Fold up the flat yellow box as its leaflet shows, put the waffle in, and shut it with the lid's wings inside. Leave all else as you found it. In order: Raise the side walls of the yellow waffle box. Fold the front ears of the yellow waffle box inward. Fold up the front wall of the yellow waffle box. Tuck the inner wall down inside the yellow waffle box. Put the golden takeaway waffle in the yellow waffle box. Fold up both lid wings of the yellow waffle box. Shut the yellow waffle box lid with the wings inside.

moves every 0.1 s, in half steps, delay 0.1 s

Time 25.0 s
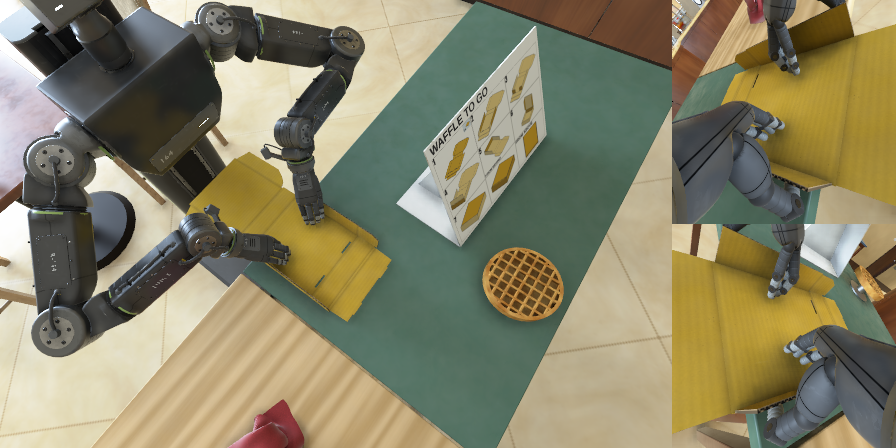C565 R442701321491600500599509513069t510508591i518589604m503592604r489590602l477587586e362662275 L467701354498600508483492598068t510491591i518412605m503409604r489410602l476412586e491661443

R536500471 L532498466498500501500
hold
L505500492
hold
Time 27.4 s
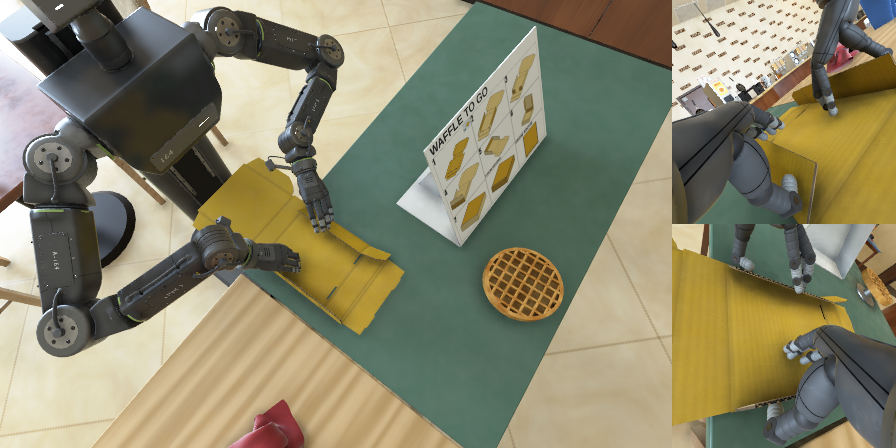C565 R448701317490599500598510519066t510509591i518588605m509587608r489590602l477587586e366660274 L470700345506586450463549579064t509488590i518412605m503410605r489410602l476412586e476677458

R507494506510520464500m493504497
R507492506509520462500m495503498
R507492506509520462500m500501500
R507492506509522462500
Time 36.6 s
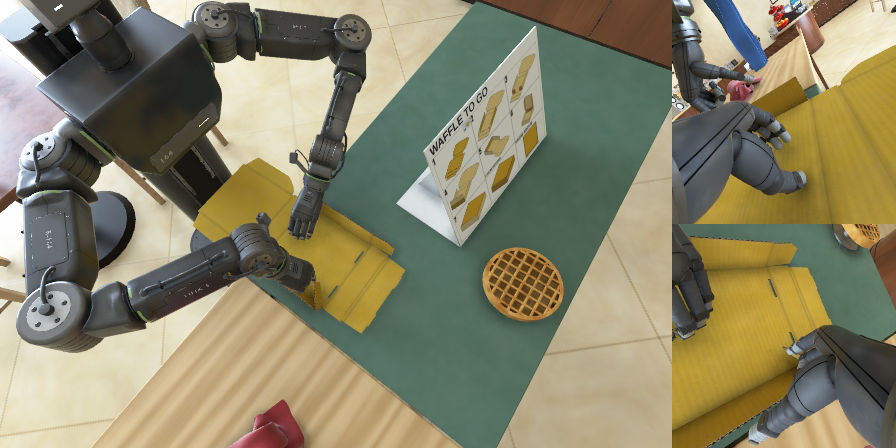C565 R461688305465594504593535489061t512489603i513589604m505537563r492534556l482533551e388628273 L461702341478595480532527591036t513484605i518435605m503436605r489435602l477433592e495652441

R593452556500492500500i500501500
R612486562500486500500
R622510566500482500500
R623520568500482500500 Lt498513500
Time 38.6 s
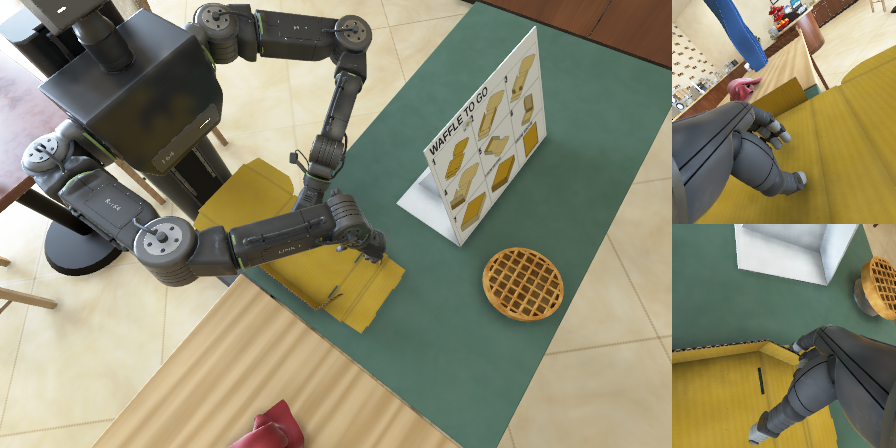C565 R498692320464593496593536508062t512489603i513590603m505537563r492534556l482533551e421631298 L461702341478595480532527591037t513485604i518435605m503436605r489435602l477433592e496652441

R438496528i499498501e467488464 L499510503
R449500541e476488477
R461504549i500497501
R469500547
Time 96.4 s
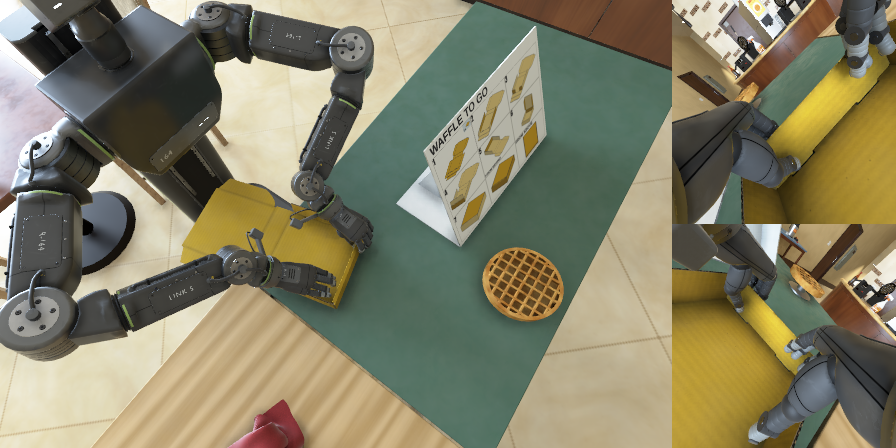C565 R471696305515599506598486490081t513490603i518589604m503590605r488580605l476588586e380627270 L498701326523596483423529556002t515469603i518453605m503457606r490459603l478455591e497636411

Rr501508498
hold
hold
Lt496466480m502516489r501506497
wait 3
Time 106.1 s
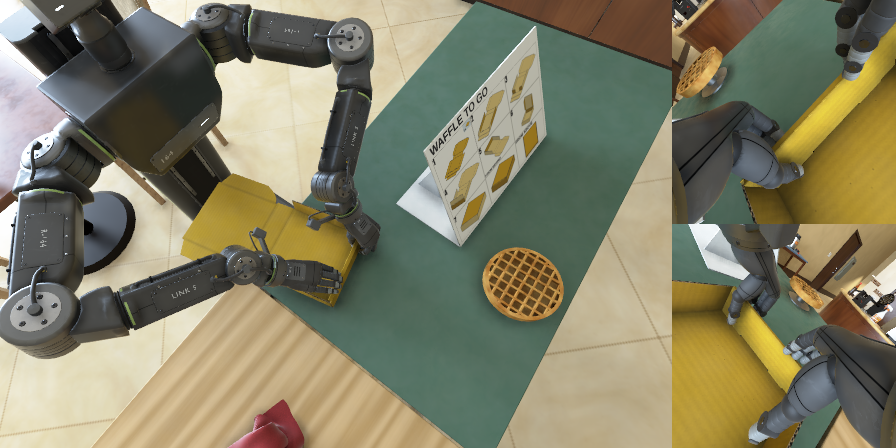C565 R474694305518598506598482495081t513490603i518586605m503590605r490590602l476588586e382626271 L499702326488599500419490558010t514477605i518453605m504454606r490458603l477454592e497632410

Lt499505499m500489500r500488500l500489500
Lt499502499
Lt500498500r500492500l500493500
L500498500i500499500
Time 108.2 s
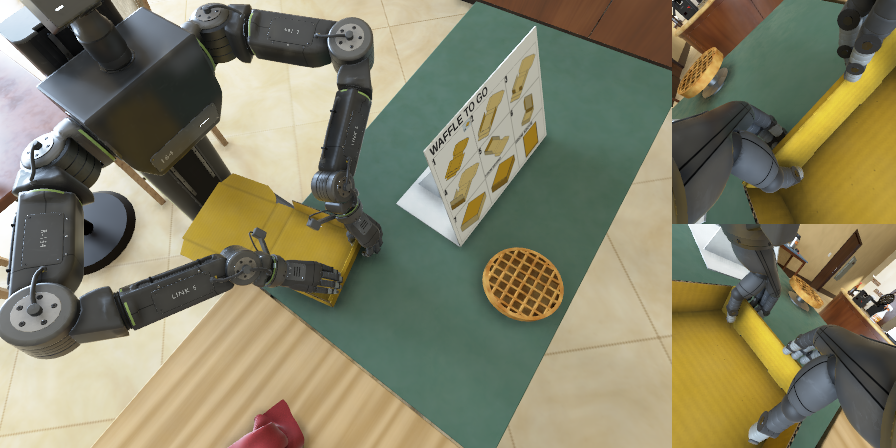C565 R474694305518598506598482494081t513490603i518586605m503590605r490590602l476588586e382626271 L499702326488599500419490558022t513478604i518444605m504443606r490442602l477441592e498632411

hold
hold
Rm502482502
hold
Ri497490502
hold
hold
hold
hold
hold
Rm503482502
Rm503482501
hold
hold
hold
hold
hold
hold
Rm504482501
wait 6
Ri497490502
hold
hold
hold
hold
hold
Ri496490501
Lt500505500i500495500m500495499r500496500l500495500
Li500494500r500495500
Ri496490502 L498498501m500496500
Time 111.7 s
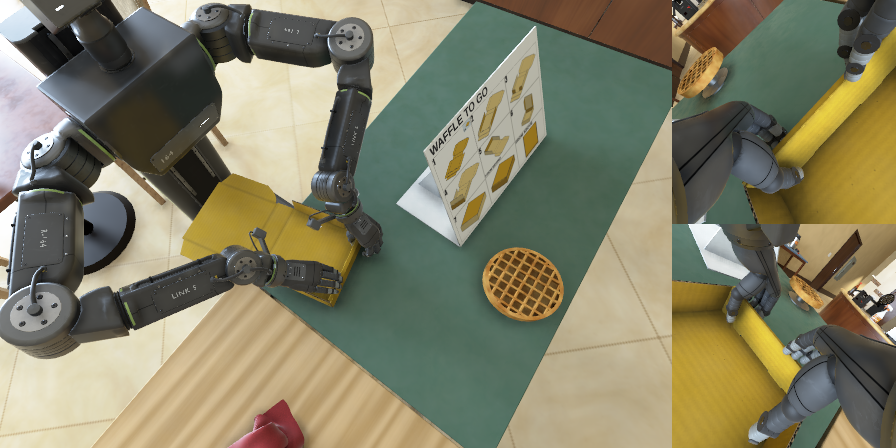C565 R475694305518598506598482494081t513490603i518585605m503589605r490590602l476588586e382626271 L499702326488599500419490558029t513481604i518440605m504440605r490439602l477438592e498632411

Rm504483501 L498494501
L498492501
hold
hold
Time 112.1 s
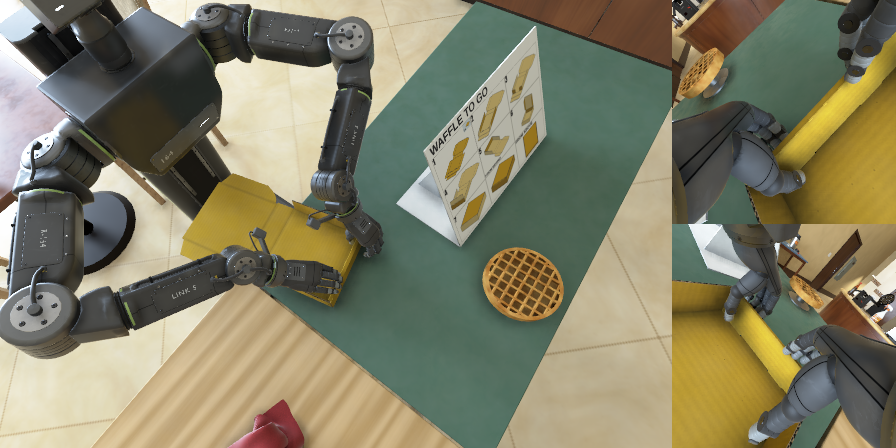C565 R474694305518598506598482495081t513490603i518585605m503590605r490590602l476588586e382626271 L499701326488599500419490558032t513483604i518438605m504438605r490437602l477436592e498632411

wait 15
Ri495490501
hold
hold
Ri496490502m505483501
hold
hold
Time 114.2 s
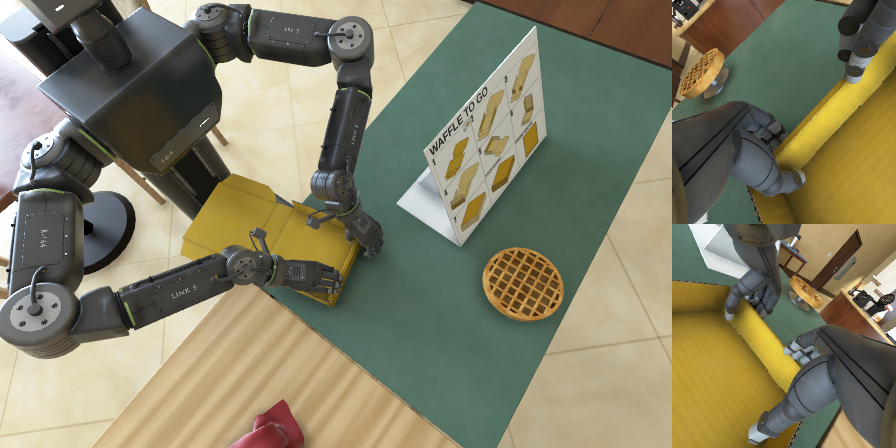C565 R474694305518598506598482495081t513490603i517586605m503590605r490590602l476588586e382626271 L499701326488599500419490558032t513483604i518438605m504438605r490437602l477436592e498631411

hold
hold
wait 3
L495474504502494489500
L492448507502490478500e497464493
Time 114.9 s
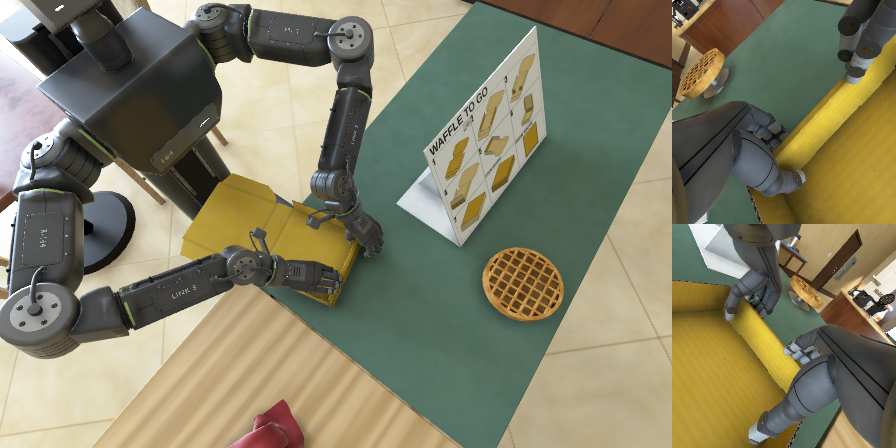C565 R474694305518598506598482495081t513490603i517585605m503590605r490590602l476588586e382626271 L499701326489599500419491558032t513483604i518438605m504438605r490437602l477436592e498631411

L488430509497496471500e500456500
L486430508491508471500e502458516
L481446505486520480500
Ri497490502 L474470504482526488500
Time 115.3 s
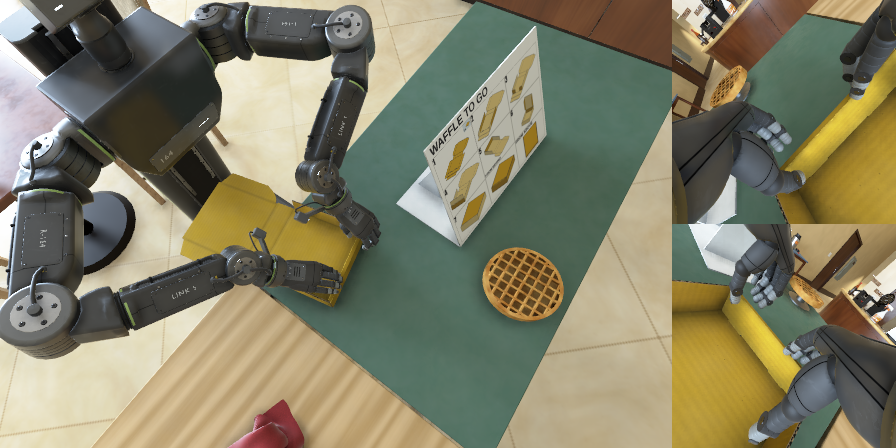C565 R474694305518598506598482495081t513490603i517585605m503590605r490590602l476588586e382626271 L497691327503600498418504557032t513483604i518438605m504438605r490437602l477436592e497626411

L468484502481530495500
L467494502482530498500
L470508505
L473520508494512500500
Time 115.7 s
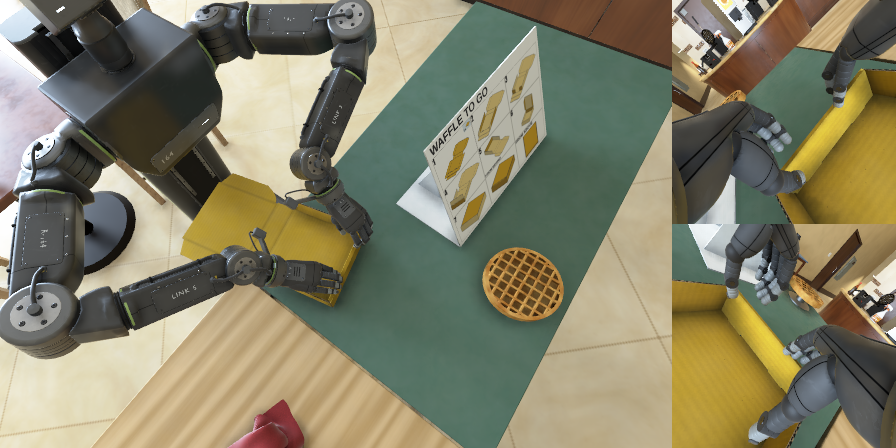C565 R474694305518598506598482494081t513490603i517585605m504590605r490590602l476588586e382626271 L493688327506599487429513569032t513483604i518438605m504438605r490437602l477436592e499625416

L481530507
L489530504
L494526502
L496524501
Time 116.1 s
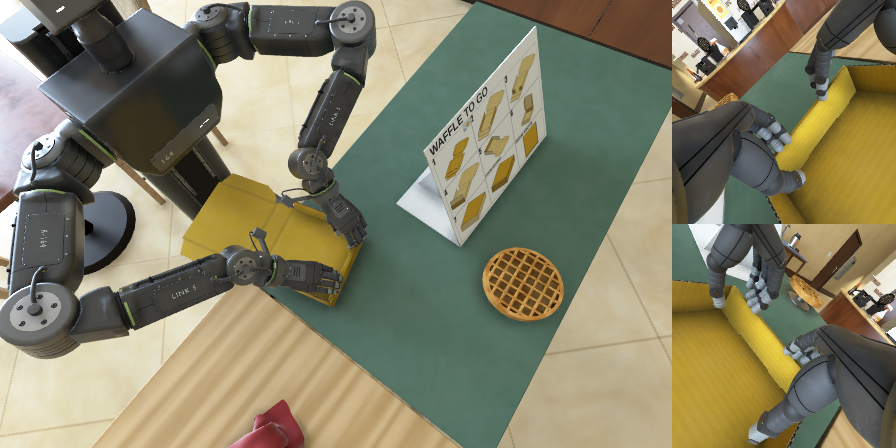C565 R474694305518598506598482494081t513490603i517585605m504590605r490590602l476588586e382626271 L490692328505599485431515571031t513483604i518438605m504440604r490437602l477436592e499629418

L498522501m499497501
Ri497491501 L498522501e500506494
L498522501m499496502r500501500
Rm504482501
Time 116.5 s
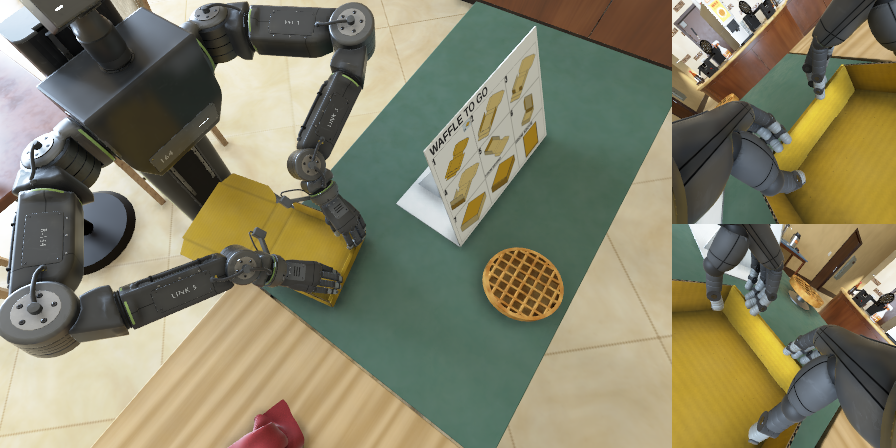C565 R474694305518598506598482494081t513490603i517586605m504590605r490590602l476588586e382626271 L490692328507599484431516571032t513483604i518438605m503440603r489436602l477436592e499629417

Lm499496503
Ri497490502 Lm500495503r501502501
Rm503482502
Lm500495504r501503501
Ri498490502 Lm500494504
hold
Lm499493504r501504500
hold
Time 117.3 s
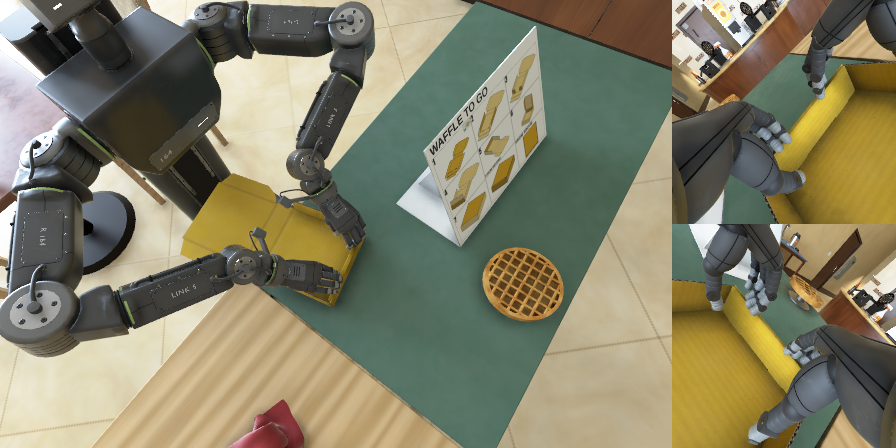C565 R474694305518598506598482494081t513490603i517586605m504590605r490590602l476588586e382626271 L489692328507598484431517571032t513483604i518438605m504440604r489436602l477436592e499629417

hold
Rm503481502 Lm499492504
hold
Ri499490502 Lm500491504r501505499
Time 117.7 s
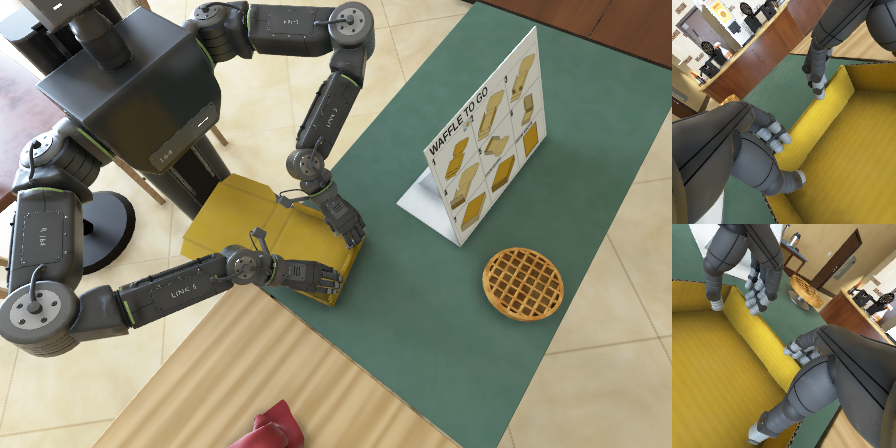C565 R474694305518598506598482494081t513490603i517585605m504590605r490590602l476588586e382626271 L489692328507598484431517571032t513483604i518438605m503440605r489436602l477436592e499629417

hold
Lm500490504
hold
hold
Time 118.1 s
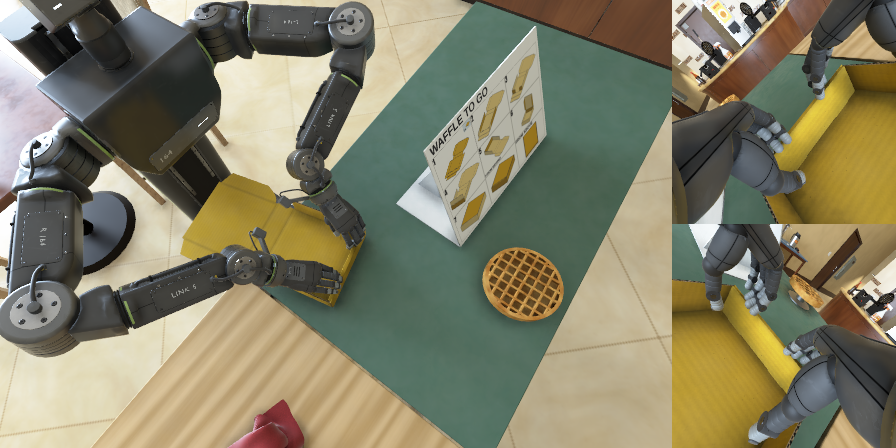C565 R474694305518598506598482494081t513489603i517585605m504590605r490590602l476588586e382626271 L489692328507598484431517571032t513483604i518438605m503440605r490437602l477436592e499629417

Lm500489504
hold
Rm502480502 Lm500488504
hold
Ri500490502
Lm500487504r500504500
Rm502480501
Lm501487504
hold
Lm501486503
Lr499504500
R494518502 Lt500502500i500498500m501484503r499503500l500498500
R493502505 L502506499t500508500i500493500m501477502r499496500l500494500
R490482506501500508500 L501486497502502506500t500513500i500487500m501469500r499490500l500487499
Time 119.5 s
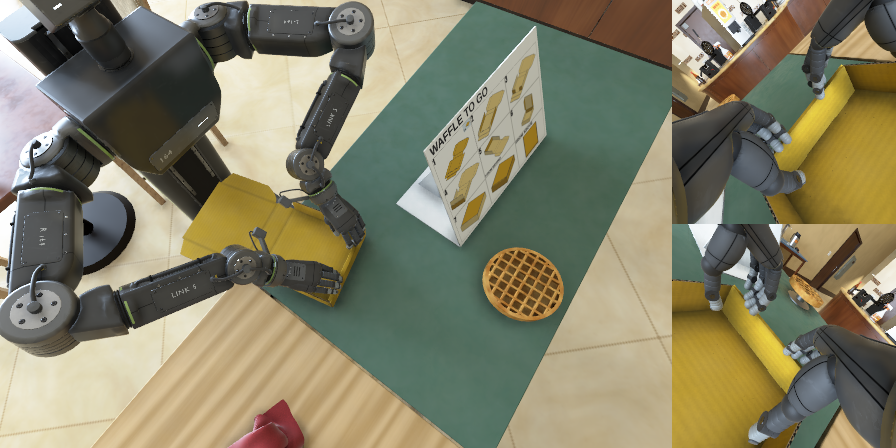C565 R474694305518598506598482494081t513489603i517585605m504590605r490590602l476588586e383626271 L489692328507598484431517571032t513483604i518438605m503439605r490437602l477436592e499629417

R488470507m501480501 L498474501t500517500i500484500m502462497r499487501l499484497
R486466508m501487501 L491468505t500518500i499485501m501461492r500481499l499484495
R475472514i500502500m500498501 L473474519501502502500t500516499i499487500m500480495r500484500l500488495
R465486520i501511498m499514500 L457488527i500492499m499503501l500493496e500494506
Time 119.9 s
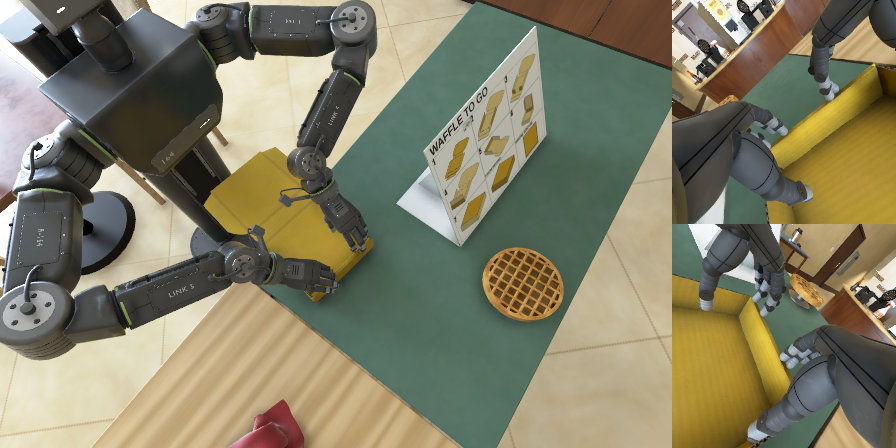C565 R473691306515599506599485493071t513490603i517576607m505571606r490590602l476588586e381623271 L489690327505599485431515571076t512501605i518420606m505403603r489423603l476419589e499627418

R463510521i501512498m499517499 L454510526i500495498m499514504r500494500e499506498
R470530516i501510497m499514498 L462530523m499514504e501514497
R482546509m499507498 L474548516
R491554504i500503499 L485556512
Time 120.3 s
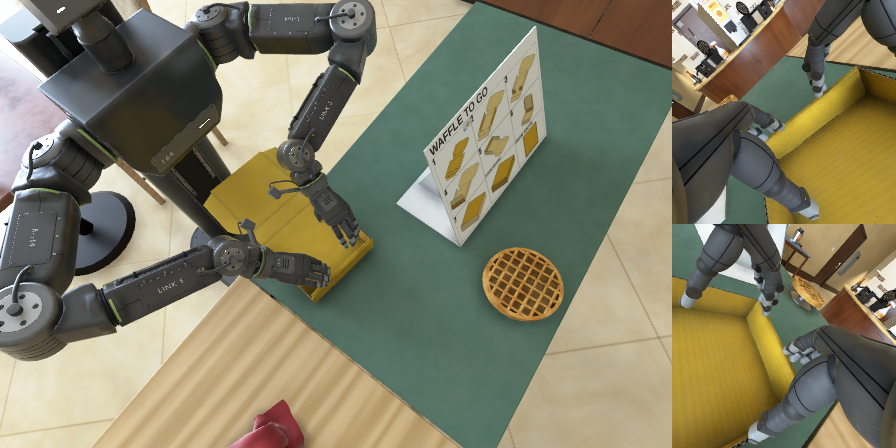C565 R468691308515599506599486494081t512489603i518586605m504588606r490590602l476588586e378624270 L482691332505599485432514572081t512510603i517414605m504409605r489411602l477415587e499628419

R504556494501504502500 L504548499501504502500
R519550484500508500500t507505503m500501500 L524530484501506502500
R532548472501510497500t509507503r499498501 L542514469500510500500
R502504495500500500500t510510505m499502500r499497501 L497500499500498500500e500502500
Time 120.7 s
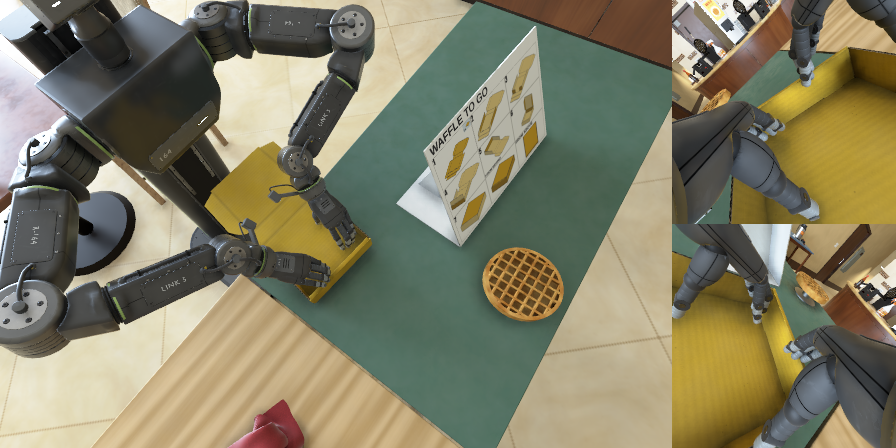C565 R468692309512599505599488493081t506483600i518589604m505588605r490592601l476588586e381623271 L482697332504599485433514573081t512511603i517414605m504410605r489410602l477415587e499632418

Rt510515507m496506500 Le501498502
Rt508518508i499500500m494509500r500499500
Rt506516505m496507499
Rt504515504m496505499 L495496504
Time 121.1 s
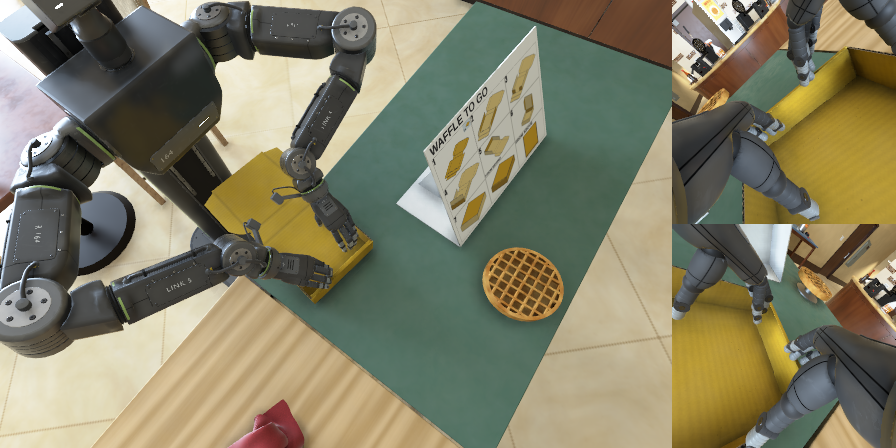C565 R469692308509599505599491494081t515487602i518589604m504588606r489589602l476588586e381622271 L482697332504599485432514572081t512511603i517414605m504410605r489410602l477415587e499632418

R499504503m497504499
R501492502m500499500
R501482502m502497500 L501500502500504500500
R501478502500500496500t500508502 L504500505500516500500
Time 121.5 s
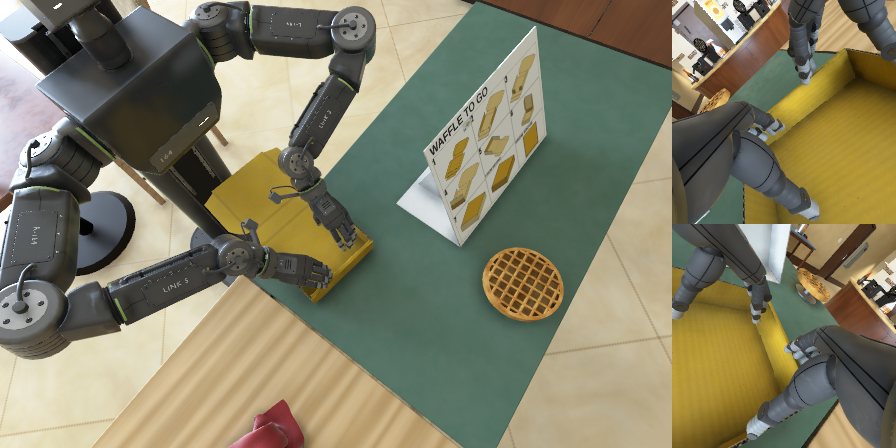C565 R468691308510599505599490493081t517494604i517589604m502591605r489589602l476588586e380622271 L482697332504599485432514572081t512511603i517414605m504410605r489410602l477415587e499631419

R501480502t499499500 L507500508500530500500
R499484503t496491498 L511500511500540500500
R498488501t496490498 L511500513500544500500
R498490501 L513500512500544500500
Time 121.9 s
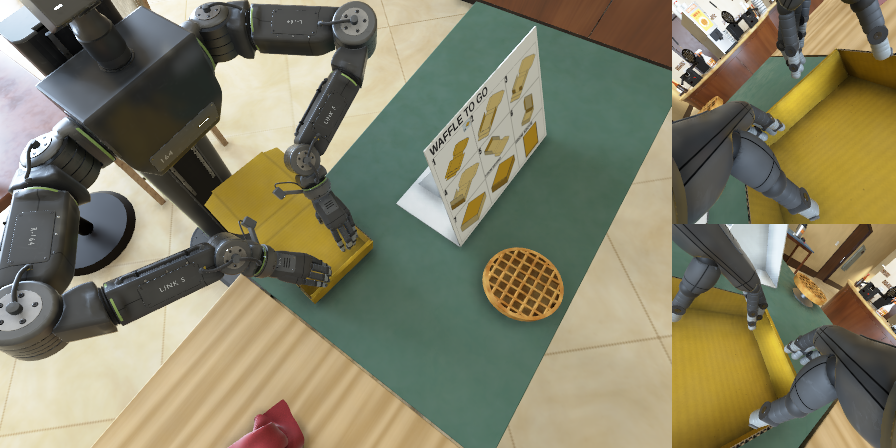C565 R469688308512599506599489493081t515495605i517589604m503589605r489589602l476588586e379621271 L483697333502599485444514582081t512511603i517414605m504410605r489410602l477415587e500630424

R497492503500504500500 L511500511500542500500e501474530
R493494509500516500500 L507498508498530501500
R489496517499528498500
R485500523499538496500e519518504
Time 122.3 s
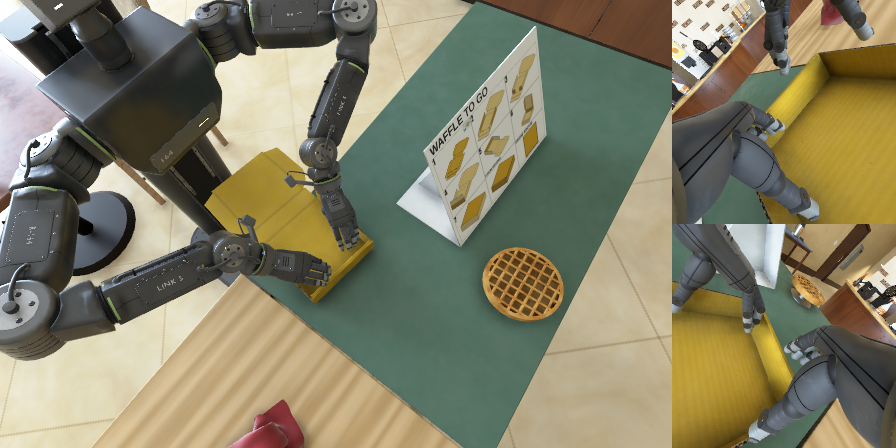C565 R468687308512599505599489491081t513491604i517589604m503589605r489589602l476588586e379621271 L485697334499599485461514591081t512511603i517414605m504410605r489410602l477415587e500627428

R484500525499544496500 L499500503500502500500
R484500525500546496500
R484502525500544496500
R485508521 L500502500
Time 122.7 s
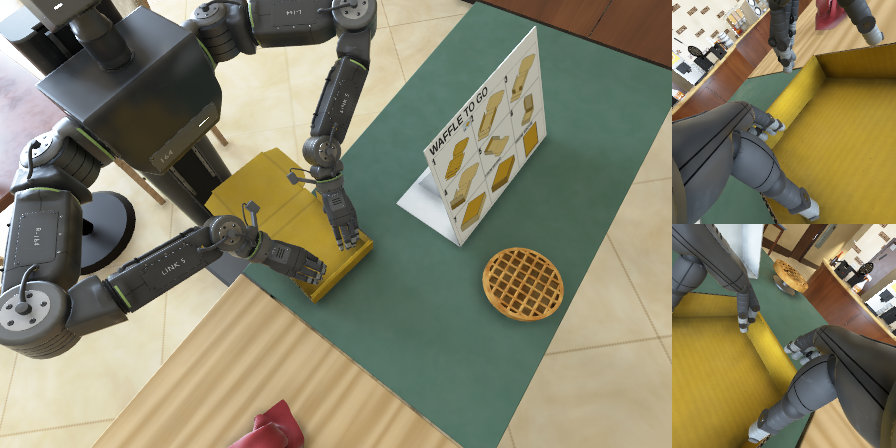C565 R466687312514599502593487467081t513490604i517589604m503589605r489589602l476588586e383624272 L485697335498599484464514592081t512511603i517414605m504410605r489410602l477415587e500626429

R486518518499516498500
R491530510 L499502498
R496542506 L499502498
R500550500e513528506 L501504497
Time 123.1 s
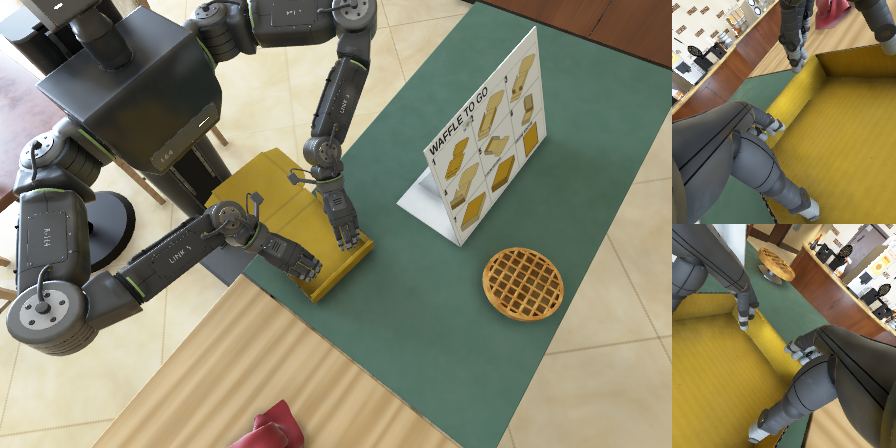C565 R464689315516599500589486457081t513490604i517589604m503589605r489589602l476588586e386627272 L485697334498599484464514592081t512511603i517414605m504410605r489410602l477415587e500627428

R503552497e513526506 L503504497
R517538483500496500500 L512504487500496500500
R530520471500494500500 L523502476500492500500
R539506461500490500500 L533500468500490500500
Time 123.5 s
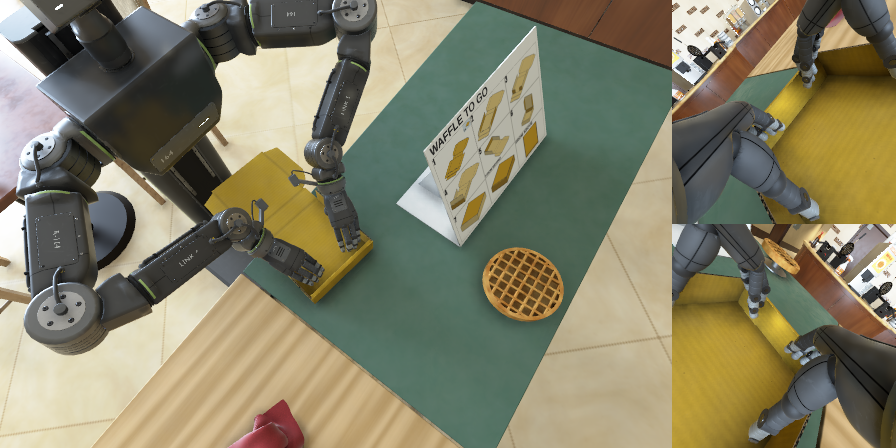C565 R465697314516599500590486458081t513490604i517589604m503589605r489589602l476588586e387631273 L486698334498599485464514592081t512511603i517414605m504410605r489410602l477415587e500627428

R543500455500490500500 L536498465500490500500
R545498455500490500500l500499501 L537498464500490500500
R545498455499490498500e510490503 L537498464499490498500
R545498457499490498500e516488507 L537500464499488498500
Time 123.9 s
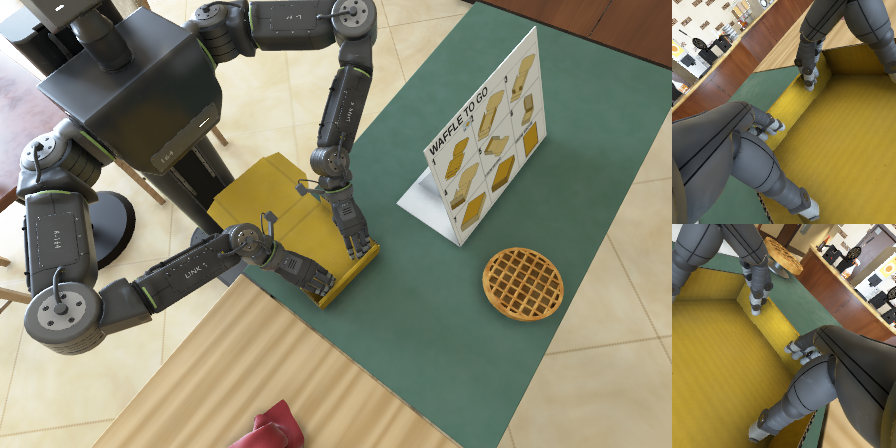C565 R473698307515599501592487463081t513490604i517589604m503589605r489589602l476588586e388630273 L492698328499599485458513590081t512511603i517414605m504410605r489410602l477415587e499627422

R545500457499488498500 L537500464499488498500
R545500457500488500500r500501500 L537500464500488500500
R545500457500490500500 L537498464500490500500e494496462
R545500457500490500500 L536498465499490498500e492494458
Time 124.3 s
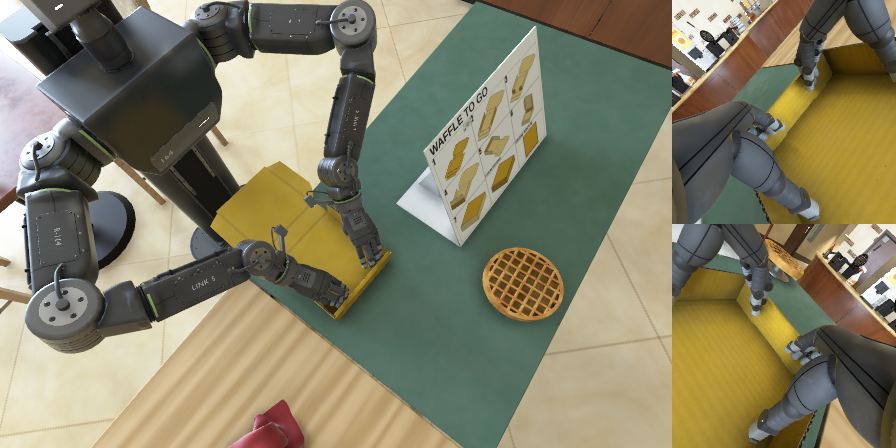C565 R480698300515599502594486469081t513490604i517589604m503589605r489589602l476588586e390628274 L498698322500599485452513587081t512511603i517414605m504410605r489410602l477415587e499627416

R545500457499490498500 L536498465499490498500e493498464
R539500463 L535500469e493502464
R533500470 L530498473
R524498480 L525498482
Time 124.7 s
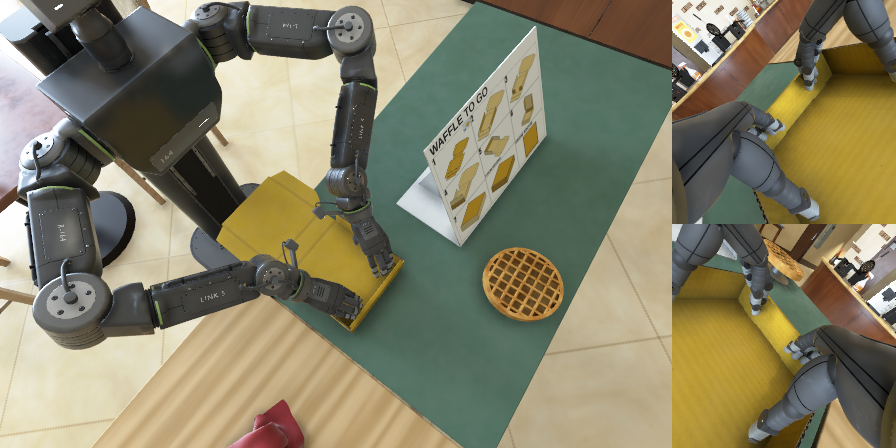C565 R487698293515599503596486474081t513490604i517589604m503589605r490589602l477588586e394627276 L504698316501599485448513585081t512511603i517414605m504410605r489410602l477415587e498627411

R516498487 L516498487
R509496495 L509494495
R502488499 L502488499
R492470507 L492470507
